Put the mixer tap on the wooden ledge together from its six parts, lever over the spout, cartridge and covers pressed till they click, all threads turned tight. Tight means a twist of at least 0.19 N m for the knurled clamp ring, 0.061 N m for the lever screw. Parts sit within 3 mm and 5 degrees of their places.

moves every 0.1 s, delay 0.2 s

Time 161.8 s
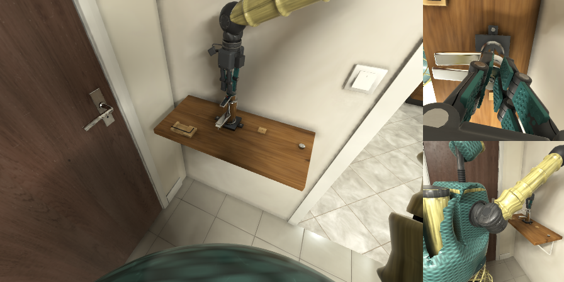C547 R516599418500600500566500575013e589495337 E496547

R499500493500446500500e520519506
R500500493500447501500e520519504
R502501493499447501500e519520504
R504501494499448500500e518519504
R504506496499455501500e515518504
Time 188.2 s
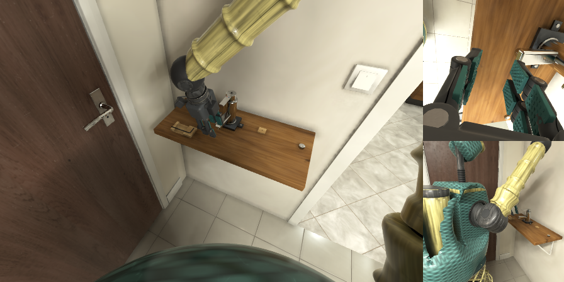C547 R502612375525595521549469582042e564477326 E496547

R554500493499501509500e575510478
R554501496498501509500e575516476
R554502499499500509500e574521472
R555504501499500509500e572527470
R555504504499501508500e570532469
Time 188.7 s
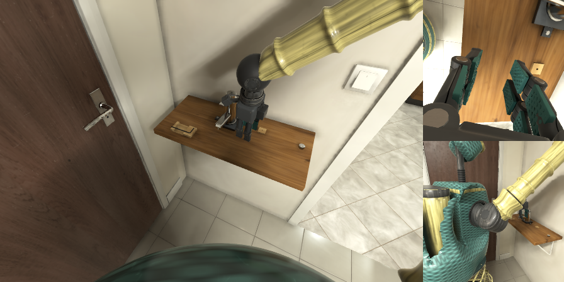C547 R529611371508598519554480582042e606481314 E496547

R553506506499501507500e564536469
R552508508499500508500
R552510510499500508500
R552512511499500507500e547544470
R549517512499500506500e540545475
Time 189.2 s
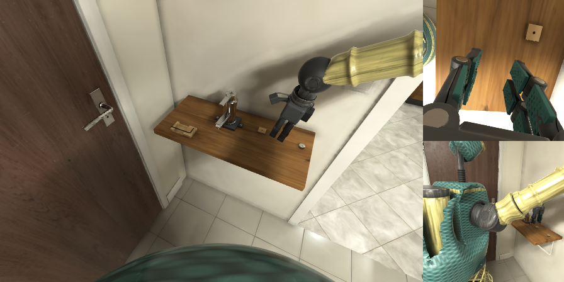C547 R559615373490598517556491582042e644500296 E496547

R544521512500501505500e531541480
R532525510500501504500e520531490
R520525506e510520498
R509520503500500500500
R502512501
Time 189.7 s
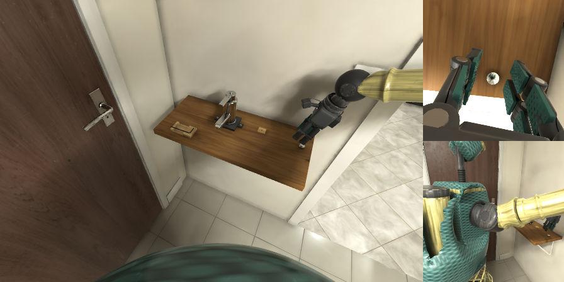C547 R584627379477596516557500582042e664524283 E496547

R499505500
hold
hold
hold
hold
R499499500
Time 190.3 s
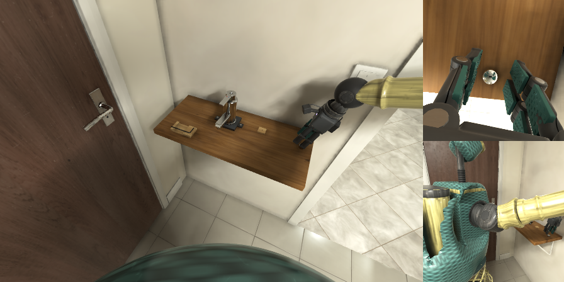C547 R586631380477596516557500582042e665526284 E496547

R498499500
hold
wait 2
R499506500
R499512500
R499513500
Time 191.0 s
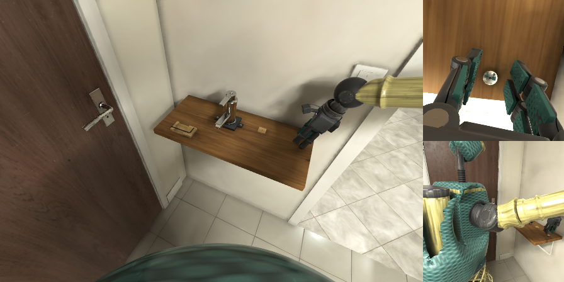C547 R586631380477596516557500582042e665526284 E496547

R499510500
R499505500
hold
hold
R500500499500500500460
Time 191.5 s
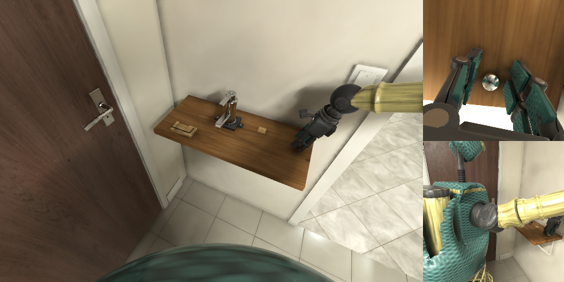C547 R585637380477596516557500582042e664526287 E496547

R500500500500500500460
R499500500500500500463
hold
hold
hold
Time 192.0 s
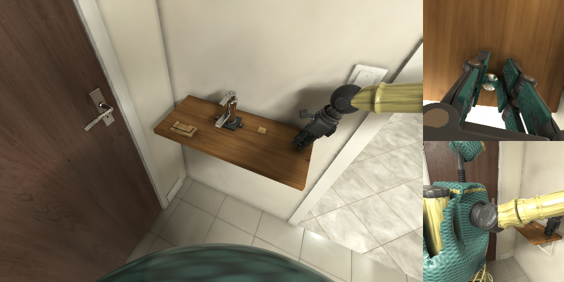C547 R585637380477596516557500582022e664527287 E496547

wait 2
R500491500
R499481500e503498492
R496467501e501494491
R493457504e498487491
R487452507e492481497
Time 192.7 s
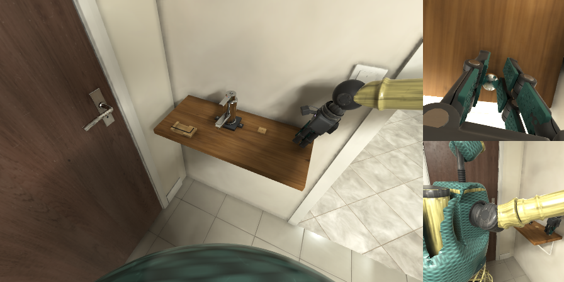C547 R585631380477596516557500582022e665526285 E496547

R480453510e487477504
R473457514e481474513
R468462518e477473519
R463468520e472473524
R460475521e470475527
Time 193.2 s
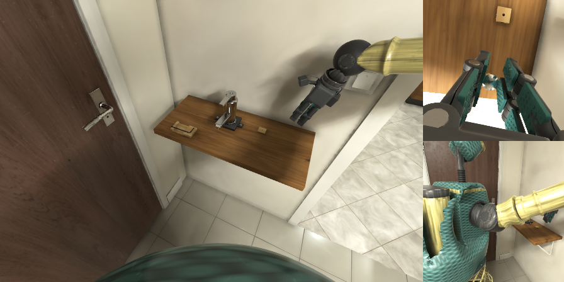C547 R577608385478596516557500582022e659515286 E496547

R457480523e467478530
R456484524e465481532
R455489525e464485532
R454493525e463487533
R453496524e463490532
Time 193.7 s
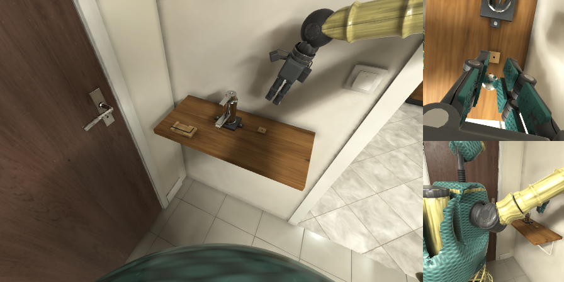C547 R555595397478596515557500582022e641501302 E496547

R454498524e462493531
R455500524e463496530
R458501523
R464502520
R472504516
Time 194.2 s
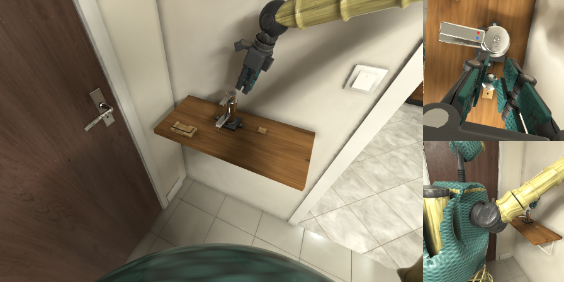C547 R527593412478596515557500582022e619496320 E496547

R484505510
R493506504
R498504501
hold
hold
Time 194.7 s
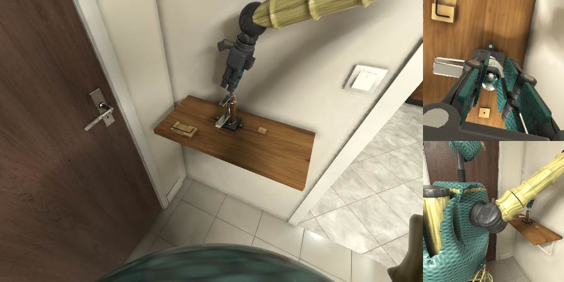C547 R516595418477596515557500582022e607496329 E496547

hold
hold
R501500500
R501500500
hold
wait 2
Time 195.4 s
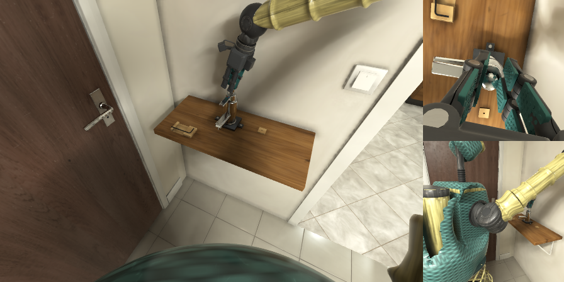C547 R517596418477596516557500582022e607497329 E496547

R499503499
R498507499
R498509500
R499509500
R500509500e503506503
R500511499500500501500e503507503
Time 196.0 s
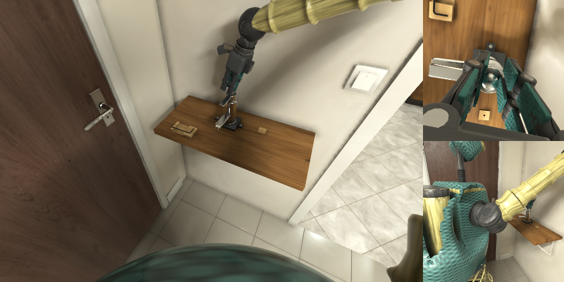C547 R516598418477596516557500582022e606497330 E496547

R500512500e501505503
Re500504503
hold
hold
R499505500
